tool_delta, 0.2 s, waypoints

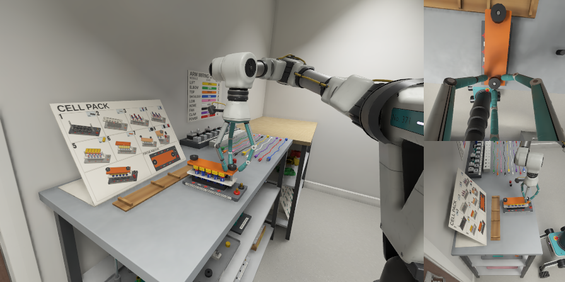R 75 233 554, 0 100 0, 82 0 57, 38, tips 0 -25 199, 22 13 199, -22 13 200. Base. Camera 325, 1 27 96, 100 -5 0

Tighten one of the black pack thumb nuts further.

R501500495500500499501t500499500i500500500m499500500 B500500500
